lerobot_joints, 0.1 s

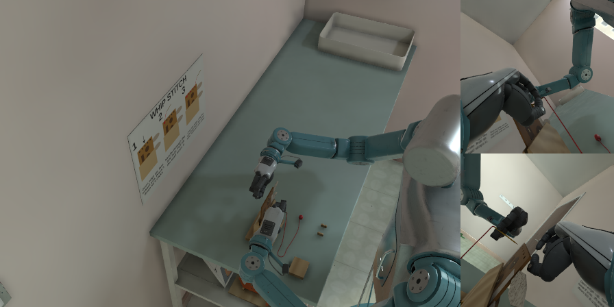R joints 41 25 -24 84 111 -63 -70, 531 -67 179, 13 73 -67, 12 66 74, 4, tips 17 33 106, 19 61 108, 6 43 74. L joints 38 13 -34 81 120 -65 -80, 445 -57 169, -13 -86 -50, 2 50 -87, 0, tips 18 -39 106, 20 -51 108, 6 -45 63. Torso joints 282. Base. Camera 351 828 1339, 19 -66 -72, -96 -27 0
{"right_j1.pos": 40.9, "right_j2.pos": 25.3, "right_j3.pos": -24.2, "right_j4.pos": 84.4, "right_j5.pos": 110.6, "right_j6.pos": -62.7, "right_j7.pos": -69.7, "right_grip.pos": 5, "right_thumb_x.pos": 17.5, "right_thumb_y.pos": 32.7, "right_thumb_z.pos": 106.3, "right_index_x.pos": 18.5, "right_index_y.pos": 60.8, "right_index_z.pos": 107.9, "right_middle_x.pos": 6.3, "right_middle_y.pos": 43.4, "right_middle_z.pos": 73.9, "left_j1.pos": 38.2, "left_j2.pos": 12.8, "left_j3.pos": -34.1, "left_j4.pos": 80.9, "left_j5.pos": 119.9, "left_j6.pos": -65.0, "left_j7.pos": -80.0, "left_grip.pos": 0, "left_thumb_x.pos": 17.6, "left_thumb_y.pos": -38.7, "left_thumb_z.pos": 106.3, "left_index_x.pos": 19.5, "left_index_y.pos": -50.6, "left_index_z.pos": 108.2, "left_middle_x.pos": 6.5, "left_middle_y.pos": -44.6, "left_middle_z.pos": 62.6, "t1.pos": 282.2, "forward.pos": 0.0, "left.pos": 0.0, "turn_left.pos": 0.0}

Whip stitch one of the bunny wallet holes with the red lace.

{"right_j1.pos": 41.0, "right_j2.pos": 25.4, "right_j3.pos": -24.3, "right_j4.pos": 84.4, "right_j5.pos": 110.6, "right_j6.pos": -62.7, "right_j7.pos": -69.7, "right_grip.pos": 4, "right_thumb_x.pos": 17.6, "right_thumb_y.pos": 32.9, "right_thumb_z.pos": 106.3, "right_index_x.pos": 18.5, "right_index_y.pos": 61.0, "right_index_z.pos": 108.0, "right_middle_x.pos": 6.3, "right_middle_y.pos": 43.4, "right_middle_z.pos": 74.1, "left_j1.pos": 38.7, "left_j2.pos": 12.5, "left_j3.pos": -34.1, "left_j4.pos": 80.2, "left_j5.pos": 119.9, "left_j6.pos": -65.2, "left_j7.pos": -80.0, "left_grip.pos": 0, "left_thumb_x.pos": 18.0, "left_thumb_y.pos": -44.7, "left_thumb_z.pos": 102.9, "left_index_x.pos": 20.3, "left_index_y.pos": -45.6, "left_index_z.pos": 105.5, "left_middle_x.pos": 6.5, "left_middle_y.pos": -44.6, "left_middle_z.pos": 62.5, "t1.pos": 282.2, "forward.pos": 0.0, "left.pos": -0.2, "turn_left.pos": 0.0}
